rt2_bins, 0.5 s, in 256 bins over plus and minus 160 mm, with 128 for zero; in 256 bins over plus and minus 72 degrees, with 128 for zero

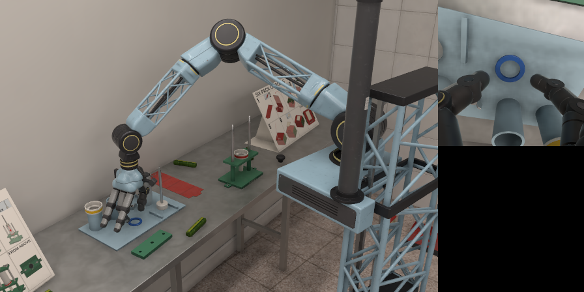R 586 510 833, 0 2 -100, -38 92 2, 57, tips 0 -42 176, 30 124 158, 0 38 178, -30 120 161. Base. Camera -696 1162 1729, 70 -57 -42, -64 -77 -1

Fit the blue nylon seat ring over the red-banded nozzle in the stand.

0 128 128 124 128 128 128 161 128 128 128 128 128 128 128 128 128 128 127 130 128 128 128
